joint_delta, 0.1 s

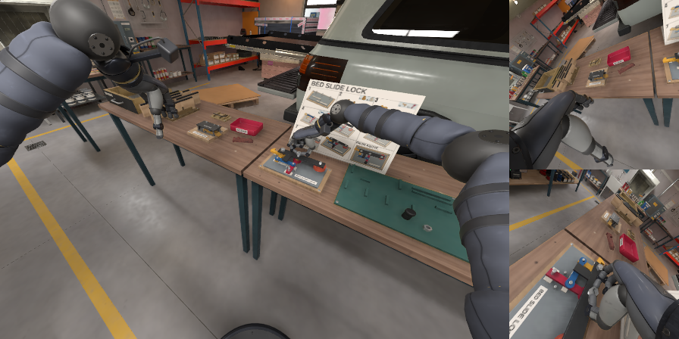R joints 101 37 -110 61 127 -53 -40, 683 -218 46, -1 0 -100, 60 80 -1, 5, tips 18 32 106, 18 60 108, 7 44 64, -10 43 56, -22 41 51. L joints 99 43 -63 98 71 -99 49, 574 203 248, 0 0 -100, -100 0 0, 96, tips 15 12 123, 21 -106 124, 4 -106 125, -13 -107 122, -28 -104 102. Torso joints 621. Base. Camera 135 -5 453, 75 -5 -66, -6 -100 0

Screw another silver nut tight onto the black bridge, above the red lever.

R499503498507496507508495t500503498i501495498m500500500r500500500l501499501 B500500500
